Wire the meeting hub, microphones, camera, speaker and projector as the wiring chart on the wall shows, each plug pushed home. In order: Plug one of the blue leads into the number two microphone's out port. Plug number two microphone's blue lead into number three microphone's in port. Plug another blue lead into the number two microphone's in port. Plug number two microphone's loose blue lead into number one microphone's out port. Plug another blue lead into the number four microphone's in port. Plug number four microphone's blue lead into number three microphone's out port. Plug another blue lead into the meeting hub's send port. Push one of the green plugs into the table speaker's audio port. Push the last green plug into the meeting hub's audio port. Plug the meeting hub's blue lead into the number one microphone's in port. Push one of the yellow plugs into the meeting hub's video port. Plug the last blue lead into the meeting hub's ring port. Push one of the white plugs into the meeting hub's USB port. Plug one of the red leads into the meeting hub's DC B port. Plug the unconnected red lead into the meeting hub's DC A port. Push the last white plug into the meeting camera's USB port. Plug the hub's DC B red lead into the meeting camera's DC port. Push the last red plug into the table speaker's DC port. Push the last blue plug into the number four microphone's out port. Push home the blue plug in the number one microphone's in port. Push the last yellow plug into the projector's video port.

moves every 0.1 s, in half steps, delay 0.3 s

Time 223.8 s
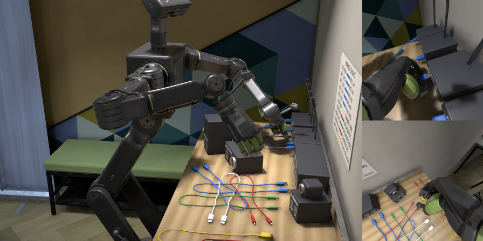C520 R556628539538584539543522412019t515530625i521564625m504564625r488565622l473567609e453596523 L624694706542591496487502401004t517467607i518441609m506455562r490457556l478458551e564618739

hold
Lr500500499
hold
L504496501500498500500i508530473
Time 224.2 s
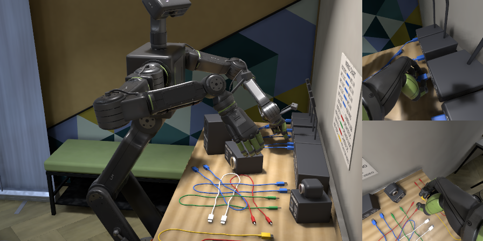C520 R556628539538584539543522412019t515530625i521564625m504564625r488565622l473567609e453596523 L624694706542591496487502401004t517466607i518440609m506455562r490457556l478458551e564618739

L506492500506494500500t507469476i508531473
L507488498510490498500i508531472
L508490499513492498500t507470476
L507494501514496496500
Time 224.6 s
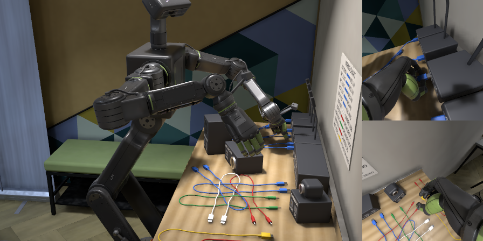C520 R556628539538584539543522412019t515530625i521564625m504564625r488565622l473567609e453596523 L624694706542591497488502401004t516466607i518440609m506455562r490457556l478458551e564618739

L506496502511498496500
L506498502t507472478i509533471
L507500501494500500500
L506498500486500501500
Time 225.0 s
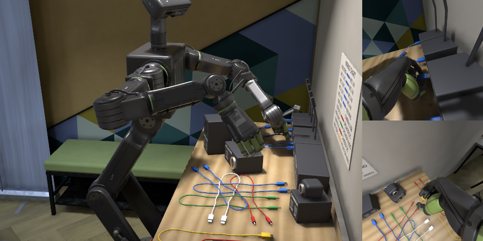C520 R556628539538584539543522412019t515530625i521564625m504564625r488565622l473567609e453596523 L625693706543590507492511401003t516464606i518438610m506455562r490457556l478458551e566619734

L504496498480500501500
L504496498477500502500
L504494501480500501500
L504492501486500501500
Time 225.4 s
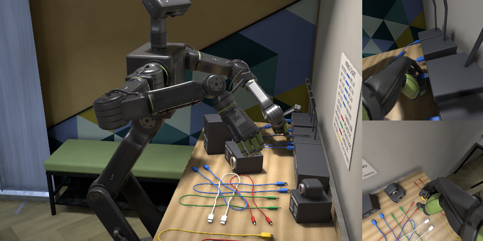C520 R556628539538584539543522412019t515530625i521564625m504564625r488565622l473567609e453596523 L626694706543590502493506400003t517464606i518438609m506455562r490457556l478458551e566619734

L506492502496500499500
L507492501507500498500
L507494501510500498500
L507494501510500498500
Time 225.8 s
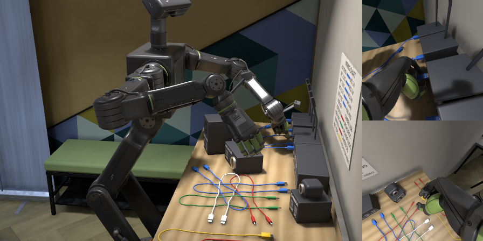C520 R556628539538584539543522412019t515530625i521564625m504564625r488565622l473567609e453596523 L626694705541591492493495400003t516464606i518438609m506455562r490457556l478458551e564618739

hold
hold
hold
hold
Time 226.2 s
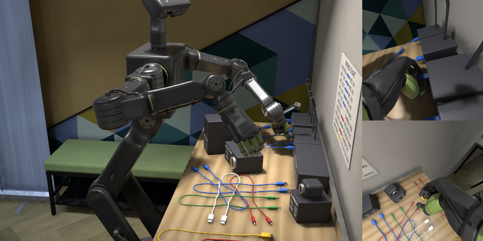C520 R556628539538584539543522412019t515530625i521564625m504564625r488565622l473567609e453596523 L626693705542591498493502400003t516464606i518437609m506455562r490457556l478458551e565619736

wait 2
L506496502498506499500t504485491i505520488
L503496503498514499500t500501500i500501500
L502496501500516500500t500502500i500498500
L500498503500512500500t500504501i500495500
